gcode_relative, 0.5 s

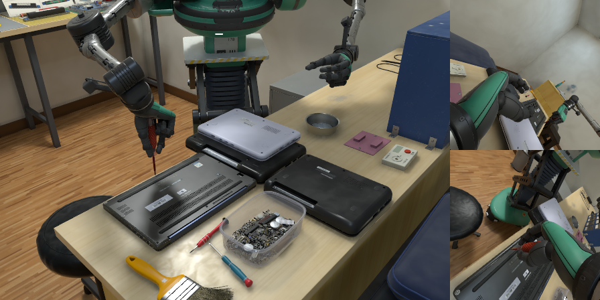R 529 -229 94, 17 0 -99, -89 44 -16, 9, tips 16 33 124, 25 58 125, 7 56 125, -10 43 56, -22 42 51. L 363 212 207, 37 -93 -2, -93 -36 -3, 42, tips 15 -18 124, 23 -75 126, 6 -75 125, -10 -40 66, -21 -39 60. Base. Camera 1373 -137 584, -85 8 -51, 11 99 -2

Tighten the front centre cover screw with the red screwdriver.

T1 G91 G1 X-0.4 Y1.3 Z-4.6 A0.0 B0.0 C0.0 S0.6
T2 G91 G1 X0.0 Y0.0 Z0.0 A0.0 B0.0 C0.0 S42.0
